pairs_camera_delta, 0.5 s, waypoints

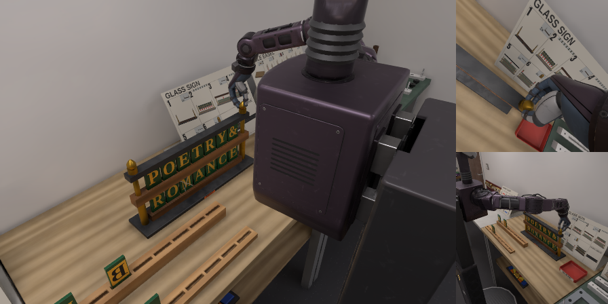R 49 -165 1076, 31 91 29, -65 -3 76, 19, tips 13 24 104, 20 54 105, 4 57 105, -9 34 48, -18 34 43. Base. Camera 729, -1 -82 -58

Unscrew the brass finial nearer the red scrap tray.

position x=-1 y=+1 z=-2 rotation rx=-0.9 ry=-53.3 rz=-37.6 grip=-15 thumb thumb_x=-1 thumb_y=+13 thumb_z=-4 index index_x=-1 index_y=-8 index_z=-3 middle middle_x=+1 middle_y=-8 middle_z=-3 ring ring_x=+0 ring_y=+1 ring_z=-1 little little_x=+0 little_y=+1 little_z=-1 | base forward=+0 left=+0 turn_left=+0.0
